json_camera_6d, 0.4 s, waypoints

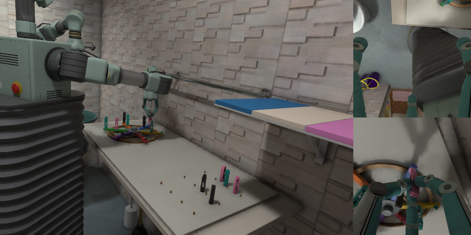R -157 -18 1386, -8 97 23, 88 17 -43, 7, tips 0 -7 145, 12 7 146, -12 7 146. L -518 -247 1211, -10 96 25, 93 18 -33, 142, tips 0 82 147, 71 -41 147, -71 -41 147. Base. Camera 1279, 10 -96 -25
{"right": {"position": [-0.157, -0.018, 1.386], "rotation": [0.460, -0.169, 0.872, 0.885, 0.171, -0.433], "gripper": 0.007, "thumb": [0.000, -0.007, 0.145], "index": [0.012, 0.007, 0.146], "middle": [-0.012, 0.007, 0.146]}, "left": {"position": [-0.518, -0.247, 1.211], "rotation": [0.359, -0.194, 0.913, 0.928, 0.182, -0.326], "gripper": 0.142, "thumb": [0.000, 0.082, 0.147], "index": [0.071, -0.041, 0.147], "middle": [-0.071, -0.041, 0.147]}, "base": [0.000, 0.000, 0.000]}

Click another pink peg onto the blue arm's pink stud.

{"right": {"position": [-0.160, -0.008, 1.389], "rotation": [0.459, -0.160, 0.874, 0.885, 0.176, -0.432], "gripper": 0.007, "thumb": [0.000, 0.006, 0.137], "index": [-0.014, -0.002, 0.129], "middle": [0.015, -0.004, 0.129]}, "left": {"position": [-0.518, -0.247, 1.211], "rotation": [0.359, -0.195, 0.913, 0.928, 0.181, -0.326], "gripper": 0.142, "thumb": [0.000, 0.082, 0.147], "index": [0.071, -0.041, 0.147], "middle": [-0.071, -0.041, 0.147]}, "base": [0.000, 0.000, 0.000]}
